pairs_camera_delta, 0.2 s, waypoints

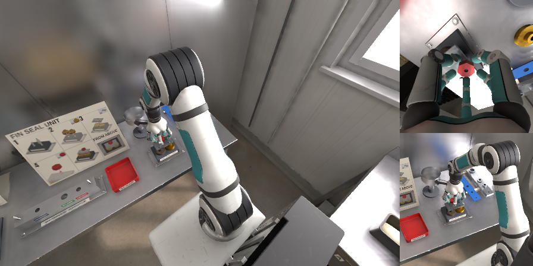R -217 27 911, 0 64 77, 83 -43 35, 46, tips 0 -31 146, 30 -10 146, 19 25 147, -18 25 147, -30 -10 146. Camera 831, 0 -63 -77

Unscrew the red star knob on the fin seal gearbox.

position x=+0 y=+1 z=+0 rotation rx=+0.0 ry=+16.5 rz=+20.8 grip=-1 thumb thumb_x=+0 thumb_y=+0 thumb_z=+0 index index_x=+0 index_y=+0 index_z=+0 middle middle_x=-1 middle_y=-1 middle_z=+0 ring ring_x=+1 ring_y=-1 ring_z=+0 little little_x=+0 little_y=+0 little_z=+0
